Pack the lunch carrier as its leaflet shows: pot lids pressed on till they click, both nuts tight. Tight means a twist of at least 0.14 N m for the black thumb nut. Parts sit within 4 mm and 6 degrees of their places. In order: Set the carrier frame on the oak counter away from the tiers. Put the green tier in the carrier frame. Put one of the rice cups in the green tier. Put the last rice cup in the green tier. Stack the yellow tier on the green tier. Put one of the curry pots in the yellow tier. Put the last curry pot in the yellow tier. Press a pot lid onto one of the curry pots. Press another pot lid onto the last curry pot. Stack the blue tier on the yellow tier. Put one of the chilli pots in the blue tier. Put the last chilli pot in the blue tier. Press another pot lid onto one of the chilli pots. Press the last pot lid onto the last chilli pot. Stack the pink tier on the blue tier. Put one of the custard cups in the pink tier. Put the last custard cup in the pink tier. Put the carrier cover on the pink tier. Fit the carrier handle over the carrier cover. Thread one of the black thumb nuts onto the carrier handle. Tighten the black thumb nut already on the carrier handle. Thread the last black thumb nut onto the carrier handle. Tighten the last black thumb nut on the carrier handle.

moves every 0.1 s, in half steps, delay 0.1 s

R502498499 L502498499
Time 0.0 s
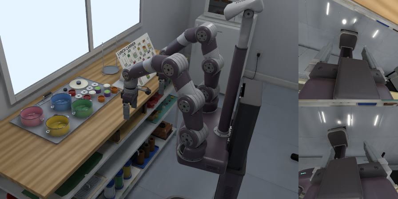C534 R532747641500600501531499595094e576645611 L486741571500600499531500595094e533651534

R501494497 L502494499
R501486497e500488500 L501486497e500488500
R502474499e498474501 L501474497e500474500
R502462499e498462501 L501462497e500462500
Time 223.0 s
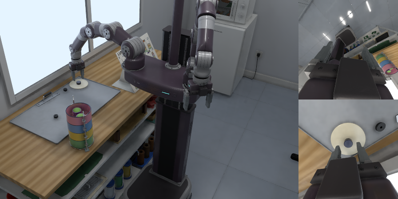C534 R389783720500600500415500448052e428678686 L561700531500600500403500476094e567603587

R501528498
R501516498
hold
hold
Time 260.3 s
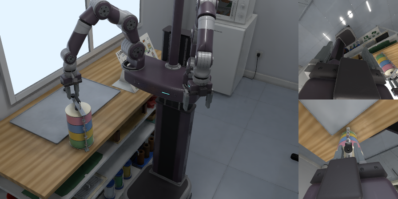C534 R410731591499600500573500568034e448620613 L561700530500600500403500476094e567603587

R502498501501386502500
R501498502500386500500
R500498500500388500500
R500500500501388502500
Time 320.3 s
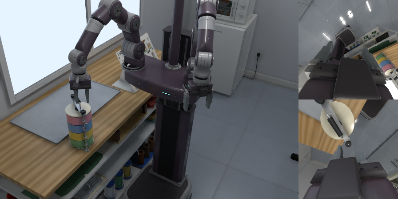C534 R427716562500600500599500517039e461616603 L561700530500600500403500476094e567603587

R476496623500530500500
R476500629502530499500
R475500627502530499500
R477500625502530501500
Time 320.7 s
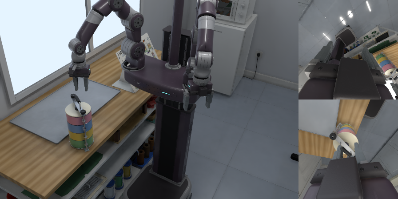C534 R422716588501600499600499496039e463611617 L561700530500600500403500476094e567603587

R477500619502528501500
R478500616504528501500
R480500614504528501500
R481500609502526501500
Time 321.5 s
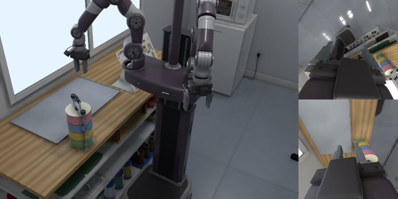C534 R415716632501600499591499460039e464609634 L561700530500600500403500476094e567603587

R495500520502504501500
hold
R501498502
hold
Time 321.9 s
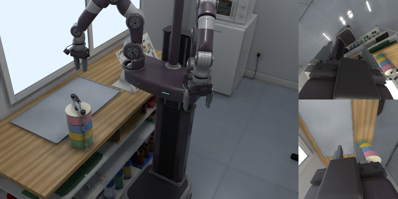C534 R414716635500600500590499457039e463609636 L561700530500600500403500476094e567603587

hold
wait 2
R499500498
hold
R501500498
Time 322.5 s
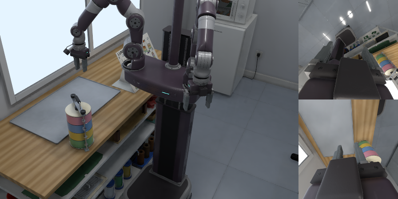C534 R414716635500600500590500457039e463609635 L561700530500600500403500476094e567603587

hold
hold
hold
hold
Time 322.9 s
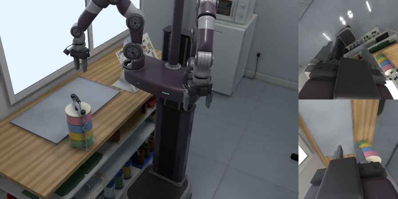C534 R414716635500600500590500457039e463609635 L561700530500600500403500476094e567603587

hold
hold
hold
hold
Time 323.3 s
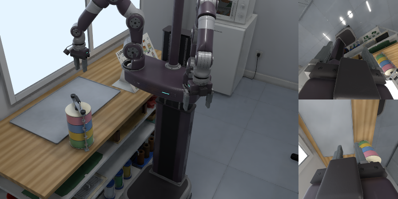C534 R414716635500600500590500457039e463609635 L561700530500600500403500476094e567603587

done
